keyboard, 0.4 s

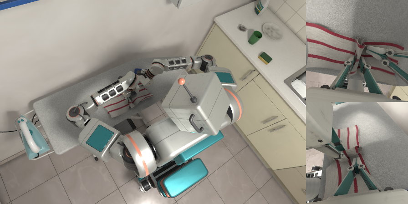R 55 1240 632, -59 72 -35, -52 -1 85, 0. L 46 1241 573, 0 100 1, 83 -1 56, 20. Camera 2141, 15 90 41, 99 -17 0

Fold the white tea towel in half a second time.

L> a1 l1 x13
